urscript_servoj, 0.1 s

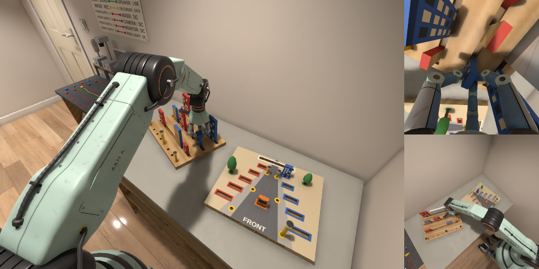R joints -19 57 64 -2 54 39, 598 207 86, -1 0 -100, 94 -33 0, 10, tips 0 -18 146, 8 7 143, -7 7 143. Torso joints 302. Base. Camera 99 -220 683, 57 47 -67, 62 -79 -3
servoj([-0.3251, 0.9871, 1.1168, -0.0420, 0.9466, 0.6845])
rq_move(237)
set_thumb([0.000, -0.018, 0.146])
set_index([0.008, 0.007, 0.143])
set_middle([-0.007, 0.007, 0.143])
set_torso([0.302])
set_base([0.000, 0.000, 0.0000])

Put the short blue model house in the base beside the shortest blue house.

servoj([-0.3257, 0.9707, 1.1220, -0.0421, 0.9568, 0.6848])
rq_move(255)
set_thumb([0.000, -0.004, 0.140])
set_index([0.005, -0.001, 0.140])
set_middle([-0.004, -0.001, 0.140])
set_base([0.000, 0.000, -0.0001])
